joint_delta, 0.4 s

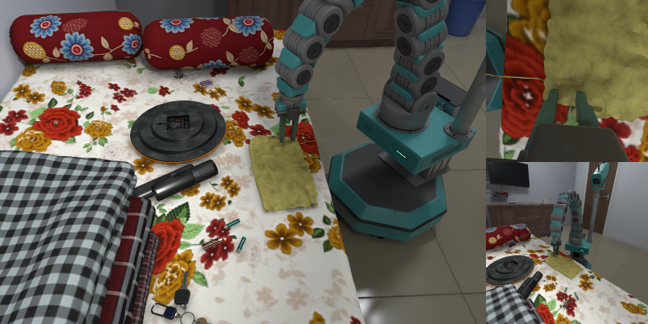R joints 4 6 5 27 -12 18 -70, 494 -54 14, 0 0 -100, 94 -34 0, 23. Torso joints 210. Camera 1035 641 771, -34 -62 -70, -87 49 -1

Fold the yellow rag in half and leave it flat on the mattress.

R500503500498499500499492
